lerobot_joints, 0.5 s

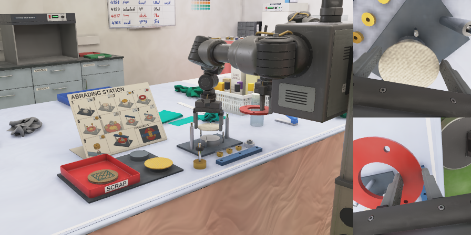R joints 103 32 -112 130 -71 -2 99, 407 -211 173, 0 0 -100, -100 6 0, 35. L joints 89 -12 -115 54 -69 14 95, 578 -19 99, 0 0 -100, 90 44 0, 105. Torso joints 788. Base. Camera -500 1137 596, 72 -64 -28, -67 -74 -2
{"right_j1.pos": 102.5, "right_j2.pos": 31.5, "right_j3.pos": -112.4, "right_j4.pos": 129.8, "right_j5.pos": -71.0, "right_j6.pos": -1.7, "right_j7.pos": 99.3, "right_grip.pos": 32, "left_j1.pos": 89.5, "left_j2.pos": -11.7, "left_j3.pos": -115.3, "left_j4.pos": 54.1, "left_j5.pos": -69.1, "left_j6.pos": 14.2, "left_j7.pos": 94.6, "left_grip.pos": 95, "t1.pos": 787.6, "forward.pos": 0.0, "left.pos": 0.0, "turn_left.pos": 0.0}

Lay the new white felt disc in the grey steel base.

{"right_j1.pos": 102.6, "right_j2.pos": 31.5, "right_j3.pos": -112.3, "right_j4.pos": 130.0, "right_j5.pos": -71.1, "right_j6.pos": -1.9, "right_j7.pos": 99.5, "right_grip.pos": 21, "left_j1.pos": 89.0, "left_j2.pos": -11.6, "left_j3.pos": -115.4, "left_j4.pos": 54.1, "left_j5.pos": -68.7, "left_j6.pos": 13.6, "left_j7.pos": 94.7, "left_grip.pos": 84, "t1.pos": 787.7, "forward.pos": 0.0, "left.pos": 0.0, "turn_left.pos": 0.0}
